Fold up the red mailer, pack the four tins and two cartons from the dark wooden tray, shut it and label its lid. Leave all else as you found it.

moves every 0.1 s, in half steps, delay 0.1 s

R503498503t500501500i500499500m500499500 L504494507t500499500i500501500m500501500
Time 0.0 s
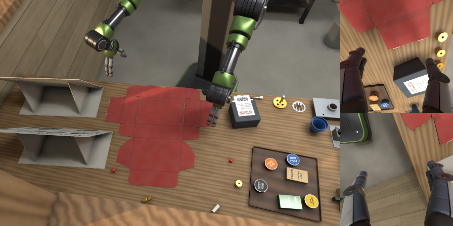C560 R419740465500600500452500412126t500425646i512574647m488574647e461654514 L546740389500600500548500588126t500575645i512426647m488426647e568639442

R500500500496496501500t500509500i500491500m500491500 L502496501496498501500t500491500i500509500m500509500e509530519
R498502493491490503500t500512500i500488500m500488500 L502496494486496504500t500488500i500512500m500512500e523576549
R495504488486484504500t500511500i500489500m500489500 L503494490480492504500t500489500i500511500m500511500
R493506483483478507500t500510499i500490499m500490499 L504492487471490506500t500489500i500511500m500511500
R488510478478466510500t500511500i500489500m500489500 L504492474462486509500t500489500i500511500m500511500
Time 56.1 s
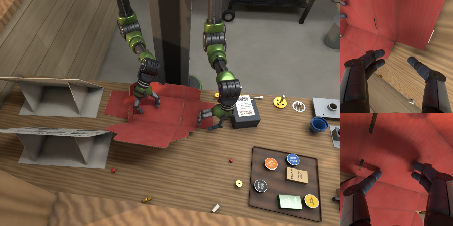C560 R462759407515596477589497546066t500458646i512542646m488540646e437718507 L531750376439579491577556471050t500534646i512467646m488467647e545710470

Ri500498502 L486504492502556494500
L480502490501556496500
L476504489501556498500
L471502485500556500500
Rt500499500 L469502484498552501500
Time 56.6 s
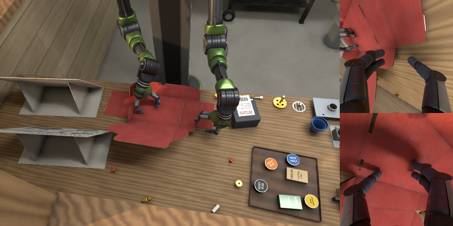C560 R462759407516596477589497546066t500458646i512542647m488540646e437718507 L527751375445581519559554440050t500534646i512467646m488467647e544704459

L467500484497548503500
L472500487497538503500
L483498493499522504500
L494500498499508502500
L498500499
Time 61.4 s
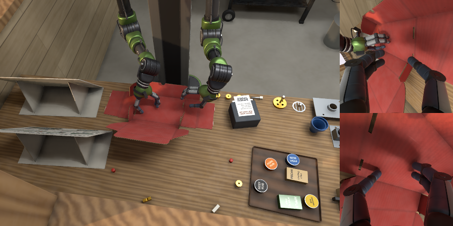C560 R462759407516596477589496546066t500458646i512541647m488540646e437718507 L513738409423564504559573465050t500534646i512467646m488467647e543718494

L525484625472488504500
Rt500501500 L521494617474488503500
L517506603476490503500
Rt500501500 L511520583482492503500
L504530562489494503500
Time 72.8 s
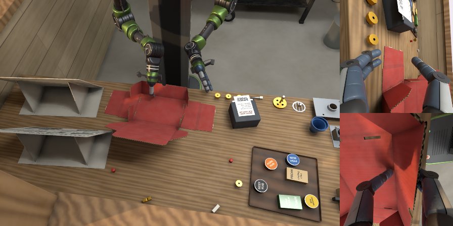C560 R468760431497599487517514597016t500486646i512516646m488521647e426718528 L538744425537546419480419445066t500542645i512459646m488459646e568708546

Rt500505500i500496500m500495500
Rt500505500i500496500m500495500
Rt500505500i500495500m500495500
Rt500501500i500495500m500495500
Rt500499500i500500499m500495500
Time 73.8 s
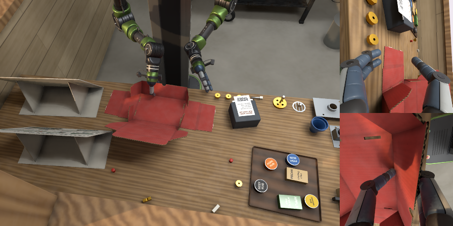C560 R468760431497599486517514597002t500491646i512511647m488509647e426718528 L538744425537546419480419445066t500542645i512459646m488459646e568708546

Rt500522487i500483492m500484491
Rt500523487i500483492m500482491
Rt500521488
hold
R499498504
R498498506
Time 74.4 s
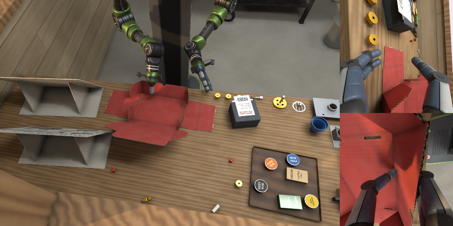C560 R468760431497599486517514597000t500494644i512509646m488508646e426718528 L538744424537546419480419445066t500542645i512459646m488459646e568708546

hold
hold
hold
R500494492500494500500
R503492484500488500500
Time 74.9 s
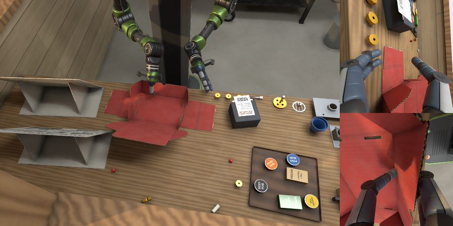C560 R468759431497599486516514598000t500494644i512509646m488508646e426718528 L538744425537546419480419445066t500542645i512459646m488459646e568708546

R503496478499486498500
R502502480501486498500
R502504486500490500500
hold
hold
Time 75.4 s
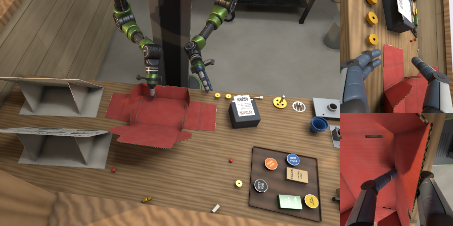C560 R468759427498599486508514599000t500494644i512510646m488508646e428718526 L538744424537546419480419445066t500542645i512459646m488459646e568708546

hold
R499490498507500498500t500519490i500482492m500482491 L502506494500502500500
R497480495514500496500 L502512486500506500500
R498472493518500497500 L502516480500506500500
R498472493520500498500 L501516477500506500500
R498472493520500498500 L501516477498506501500
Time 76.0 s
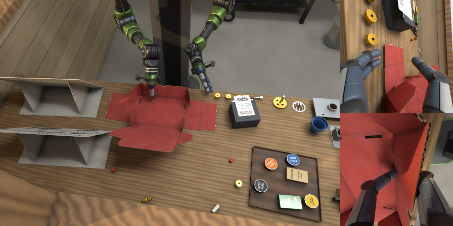C560 R468756427500600494508506599000t500494644i512509646m488508646e431719521 L538747422535546418479419445066t500542645i512459646m488459646e564708547

R498472491520498496500 L501518477499508502500
R498472493520498496500 L502516480500508500500
R498472493518500497500 L503516478
R499480496511500497500 L500510471500504500500
L499504462
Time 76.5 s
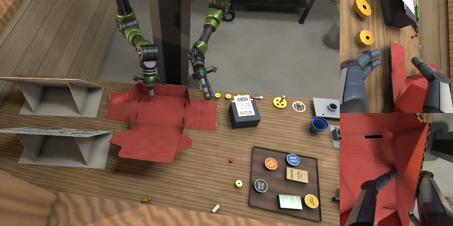C560 R468750425502600509508491599000t500494644i512509646m488508646e435719513 L538751416531546417476419446066t500542645i512459646m488459646e558710546

L500500458
L499498456
L499500456
L498498458
L500498473
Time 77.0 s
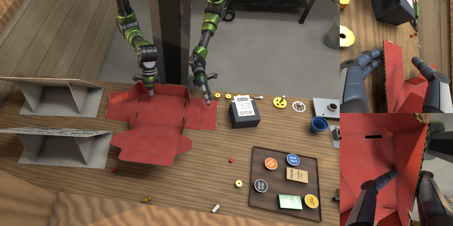C560 R468749425503599510508490599000t500494644i512509646m488508646e435719512 L538751406530546417476419447066t500542645i512459646m488459646e552714539

hold
hold
L499498502
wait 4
L499498504
hold
hold
L499498502
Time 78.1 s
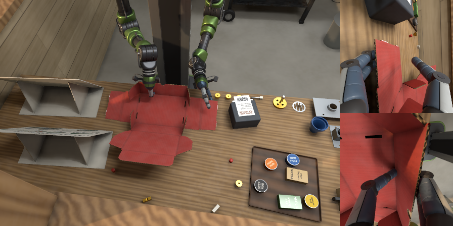C560 R468749425503599510508490599000t500494644i512509646m488508646e435719512 L538751404530546417476419447066t500542645i512459646m488459646e552714538

Rt500518490i500482491m500482490
hold
R499506504498500501500
R500516506491500502500 L499496502
R501526511484500504500
R501532511482500503500 L499496504
R501532511480500502500 L499496504
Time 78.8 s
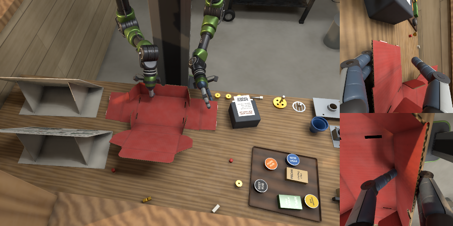C560 R468753426501600502508498600000t500494644i512509646m488508646e433719517 L538751404530546417476419447066t500542645i512459646m488459646e552714538

R501534511480500502500 L499496504
R501534511480500502500
R501534511480500502500 L499496504
R501528511485500502500 L497488503498500493500
R500516508491500502500 L491472502498502480500
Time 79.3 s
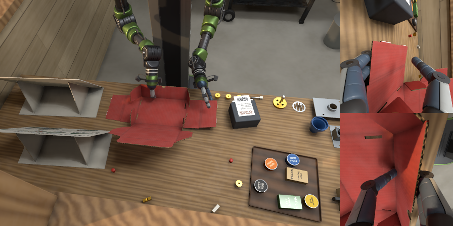C560 R469760427499599487508513599000t500494644i512509646m488508646e428718526 L538750404531546416475419447067t500542645i512459646m488458646e552714538

L485458500496504472500m500501501
L479448500496506472500
L475444501494510479500
L472442504491512489500m500503500
R499510504504500499500 L467444505489514501500m500504500
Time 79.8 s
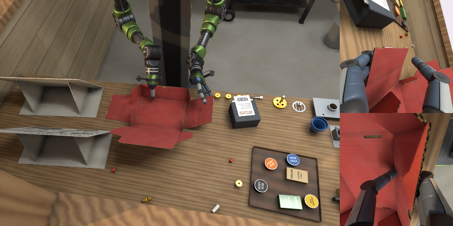C560 R469760427499599485508515599000t500494644i512509645m488507646e427718527 L534739404533536413459423452068t500542645i512459646m488457647e554713539

R499510504508500500500 L460446507490516514500
R499510504511502499500 L461452505491516522500m500504500
R498510501513504498500 L468460503494514527500m500504500
R498510501515504498500t500518492i500482491 L479472500497510530500m500504500
R498510501517504499500 L490482497498506535500m500504500
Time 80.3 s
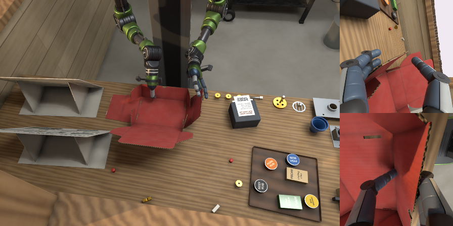C560 R469760427500600491510509599000t500494644i512509645m488508646e429719524 L526729405518535408467414461066t500542645i512459646m488459647e556712541

R498512501517504499500 L498488493499504539500
R498512501517504499500 L502490492500502542500
R497512503515504498500 L505492491502502542500
R497512503515504498500 L505492491502502540500
R497512503517504499500 L503494490501502540500m500501500
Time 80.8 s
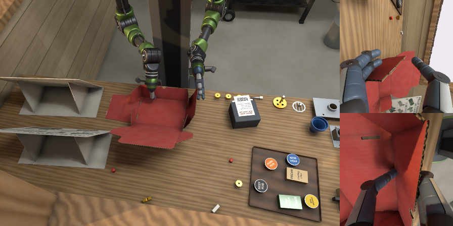C560 R469760426501600501512499599000t500494644i512509645m488508646e432719519 L526727403504538408495408461066t500542645i512459646m488461647e554712542

R497512503517504499500 L501494490500500542500
R497512503517504499500 L500498487502498542500m500500501
R497512503517504499500t500517492i500482490m500480489 L498500487502498542500m500499500
R497514503518504497500 L498500487502498540500
R497514503518502497500 L498500487502498540500
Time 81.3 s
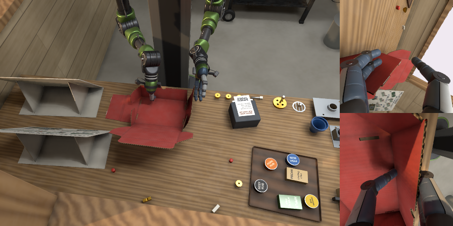C560 R468760426502599511515489598000t500495643i512509645m488509646e434719514 L526726400491538408524411461066t500542645i512459646m488460647e552713541

R499512504517502499500 L498500487502498540500
R499512504517502499500t500515493i500481490 L498502487504498541500
R498512506517500499500 L495504488504496541500m500499500
R496514505518500497500 L493506489504496541500
R496514505518500497500 L490508493506496542500
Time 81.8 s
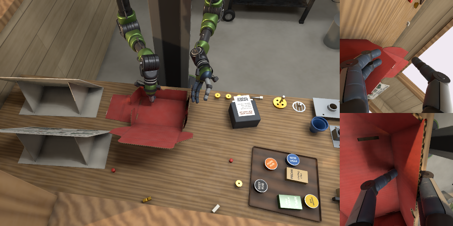C560 R468760425504598522515478596000t500495643i512509645m488509646e436718508 L525727397481536409552425460066t500542645i512459646m488459647e550714538

R498512506517502499500 L487510496506496542500
R498512506517500499500t500520489i500484492m500482491 L484512497509496540500
R498512506517500499500 L482514497509496540500
R498512506516500496500 L482514497507496540500
R498512506515500498500 L484512497507496540500
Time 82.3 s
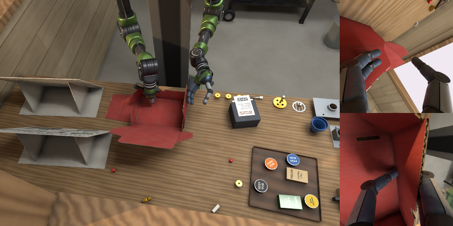C560 R468760425505595532515468594000t500496642i512510646m488510646e438717503 L521730396472533410574448458066t500542645i512459646m488459647e551715536

R498512506513500500500 L488510498505498531500m500499500
hold
Rt500518491i500482492
hold
hold
L485496508505494510500t500492500i500508500m500508500
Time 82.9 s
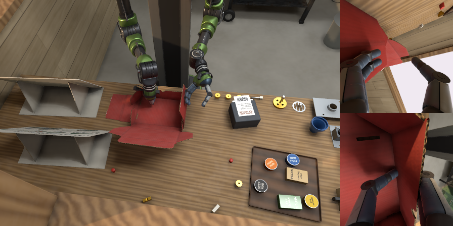C560 R468760425505593536514464592000t500496642i512510646m488510646e439717501 L520731396468531410581459457066t500542645i512459646m488460647e550715535

L473494515511490518500t500488500i500512500m500512500
L465492521515486526500t500488500i500512500m500512500
L465494521517486526500t500495500i500505500m500505500
L465496521517486526500t500495500i500504500m500502500
L465498521517486526500t500495499i500502499m500504499
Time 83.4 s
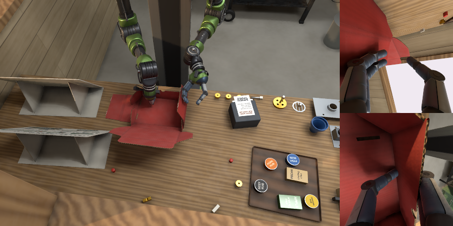C560 R468760425505593536514464592000t500496642i512510646m488510646e439717501 L515730399471534411589476461040t500531645i512474646m488473647e554715532

L470504518519486527500t500491498i500504499m500508498
L475512513521488527500t500499500i500496501m500500501
L480518511522490525500t500502501i500493502m500497501
L483520509522490523500i500490502m500496501
L487520509525490522500i500491502
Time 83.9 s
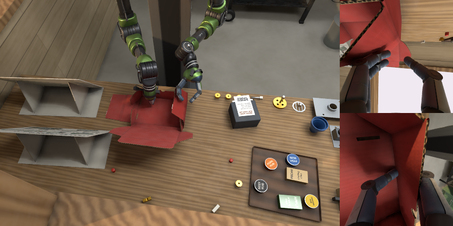C560 R468760425505593536514464592000t500496642i512510646m488510646e439717501 L509732402471541414595500468033t500527645i512478646m488474647e554716528

L489518507526492518500i500491502
L493512504517494512500
hold
Li500493501
Li500492501
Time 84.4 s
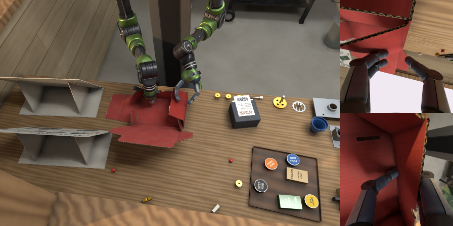C560 R468760425505593536514464592000t500496642i512510646m488510646e439717501 L507735403471549418596514474036t500527646i512475647m488473647e552717526

hold
Rt500513494i500486494m500485494
R499506510t500504498i500495498m500495498 Li500492501
R499502510t500499500i500501500m500501500
R498500508t500498500i500502500m500502500
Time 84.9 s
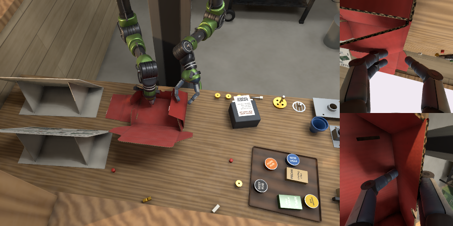C560 R468760425505593536515464592000t500496642i512511646m488511646e439717501 L507736403471549418596514474037t500527646i512473646m488473647e552717526

R498500506502500499500t500497500i500503500m500503500
Rt500495501i500504500m500504500
Rt500482502i500512500m500512500
Rt500474503i500520500m500519500 Li500495501
Rt500462503i500522500m500521500 Li500496501
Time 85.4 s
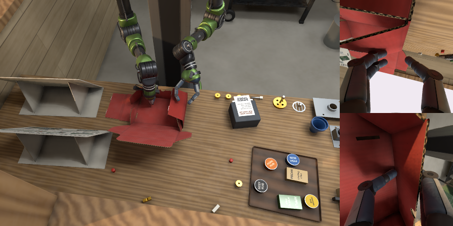C560 R468760426506593537514463592017t500488641i512523646m488523647e438717501 L507735403471549418596514474038t500527646i512471647m488473647e552717526

Rt500458502i500515500
Rt500456501 Li500497501
Rt500459500
Rt500462500 Li500498501
R496514499t500481504i500496500m500496500 Li500499501
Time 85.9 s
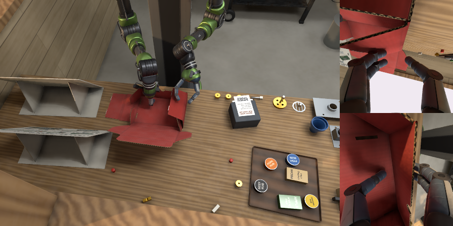C560 R469758426506593535515464592052t500468641i512537646m488537646e439717501 L507735403471549418596514474038t500527646i512471647m488473647e552717526

R498490499t500496504i500497500m500497500 Li500499500
R498460501t500505502i500493499m500493499
R499428504t500513499i500489498m500489498 Li500500499
R498406506t500514498i500491499m500491499 Li500500501
R498414506501506498500t500494502i500503501m500503501 Li500500501
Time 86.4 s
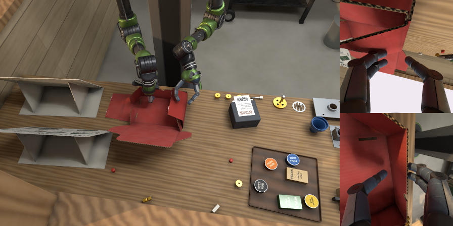C560 R468748426506593536514463592032t500477643i512527645m488526645e439717499 L507736402470549418596514474037t500527646i512472646m488473647e552717526

R494434500499514498500
R486462490498526493500i500506501
R479480479497536491500
R473490471494548486500
R470492468492554485500
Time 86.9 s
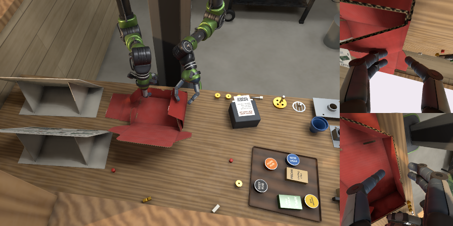C560 R465738423519593531532464588049t500466646i512533646m488533647e439716496 L507735403471549418596514474037t500527646i512473647m488473647e552717526

R467492463491562483500
R466490460489566480500 Li500500499
R465486456488572478500
R464482454487576475500
R466478454485576474500
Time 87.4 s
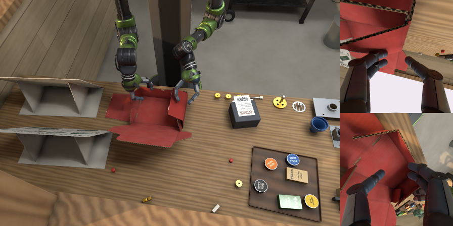C560 R459736413545589507567462564050t500466646i512533646m488533647e435716497 L507735403471549418596514474037t500527646i512474646m488473647e552717526

R470476455485574474500
R473474458487568475500
R476474461489564474500 Li500499501
R481474465489562474500
R483472468489560474500
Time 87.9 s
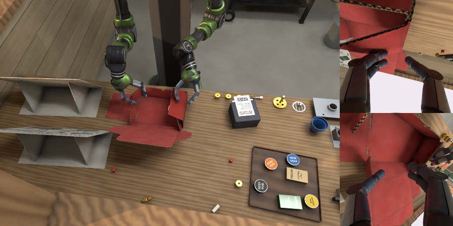C560 R453730402556577470583450526050t500466646i512533646m488533647e433717500 L507735403471549418596514474037t500527646i512474646m488473647e552717526

R486470471488560471500
R488468471488562469500
R492466470490564465500
R496464472491568462500
R499464475492570456500
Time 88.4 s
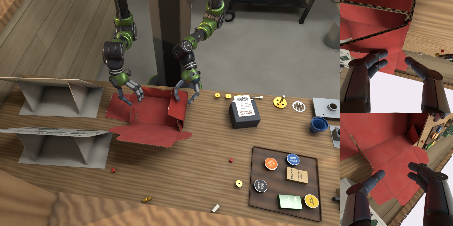C560 R450722394550560438572431492050t500466646i512533646m488533647e433718503 L507735403471549418596514474037t500527646i512474646m488473647e552717526

R504466480493572454500
R509472484496574451500 Li500499501
R514476489499572449500
R514484494503572449500
R516494496507570448500
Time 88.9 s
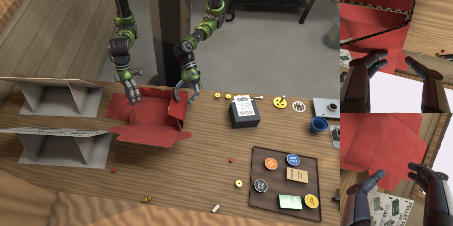C560 R452716390526543414528411464050t500466646i512533646m488533647e434718506 L507735403471549418596514474037t500527646i512474647m488473647e552717526

R516504501514570448500
R516512503518570449500
R513522506521570450500
R510530507525570451500 Li500498500
R508536509528570454500
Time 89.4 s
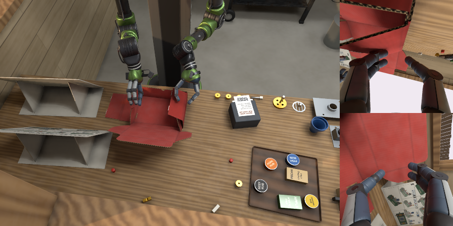C560 R455720390496551414469418452050t500466646i512533646m488533647e435718503 L507735403471549418596514474037t500527646i512474647m488473647e552717526

R504538507530570455500
R498540508534568458500
R493540508535568460500
R491536508533564466500
R490530505532558470500
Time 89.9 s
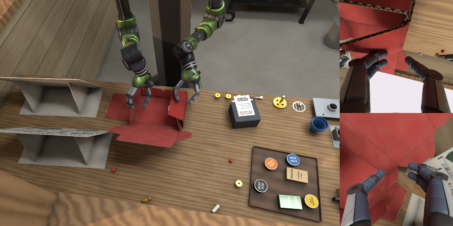C560 R454729392476576439423447465050t500466646i512533646m488533647e437716495 L507735403471549418596514474037t500527646i512473646m488473647e552717526

R488524505530552476500
R485520502527546479500
R484518504525542480500
R485514502522540482500
R483510501522540482500
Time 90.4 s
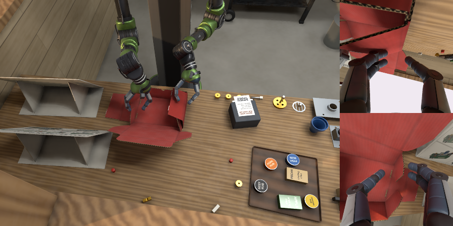C560 R451735393472590467407467487050t500466646i512533646m488533647e437713487 L507735403471549418596514474037t500527646i512473646m488473647e552717526

R483508501524538484500
R481508501524536484500
R482510499521534485500
R480524498514526489500
R482540497508516494500
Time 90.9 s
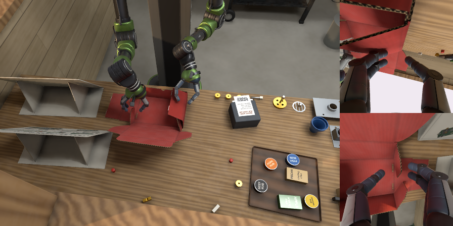C560 R447738393477597490403478509050t500466646i512533646m488533647e435711480 L507735403471549418596514474037t500527646i512473646m488473647e552717526

R484554497
R486556498
R490540499
hold
hold
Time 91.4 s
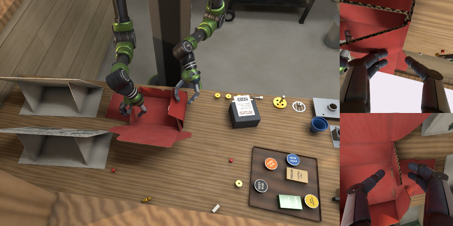C560 R444748392478597493403479512050t500466646i512533646m488533647e434711482 L507735403471549418596514474037t500527646i512474646m488473647e552717526

hold
R500500506500502500500t500504500i500496500m500496500
R499500510498504499500t500505500m500495500 Li500499501
R500502513498504499500t500505500i500495500m500495500
R501502511498504499500t500505500i500495500m500495500
R500502508t500505500i500496500m500495500
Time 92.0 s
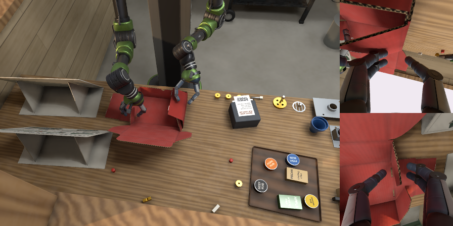C560 R444748393478597492403479514040t500471646i512529646m488528647e434712484 L507735403471549418596514474037t500527646i512474647m488473647e552717526

Rt500505500i500496500m500495500
Rt500505500i500496500m500495500
Rt500505500i500496500m500495500
Rt500505500i500496500m500495500
Rt500505500i500496500m500495500 Li500498500
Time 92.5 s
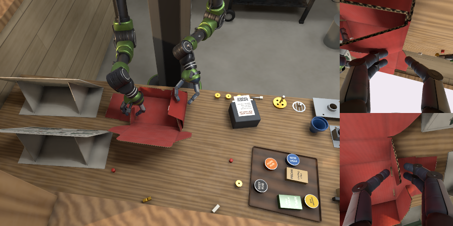C560 R444748394478597492403479514026t500478646i512523646m488521647e434712484 L507735403471549418596514474037t500527646i512474647m488473647e552717526

Rt500505500i500496500m500495500
Rt500505500i500496500m500495500
Rt500505500i500496500m500495500
R502504507496500501500t500505500i500496500m500495500
R504512516489500503500t500505500i500496500m500495500
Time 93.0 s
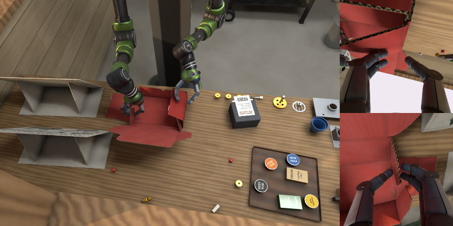C560 R444748394478597492403479514012t500486646i512517646m488514647e434713485 L507735403471549418596514474037t500527646i512474646m488473647e552717526

R506518523482498503500t500505500i500496500m500495500
R505518526480498504500t500505500i500496500m500495500
R505518525480496504500t500505500i500496500m500495500 Li500498501
R505518525480496502500t500501500i500496501m500499500
R504520522480496502500i500496500
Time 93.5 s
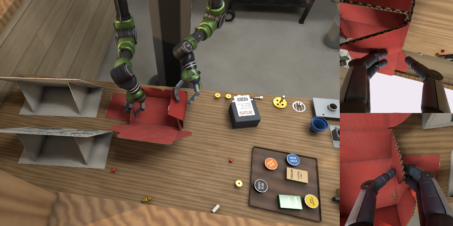C560 R445752398476595479404479516001t500492646i512511646m488509648e434716497 L507735403471549418596514474037t500527646i512473647m488473647e552717526

R504520522480498502500i500495500
R504522520480498504500t500503499i500498499m500496499
R503522518480496504500t500512495i500492497m500490496
R502518515484496504500t500521489i500486493m500484492
Rt500524486i500482491m500480490
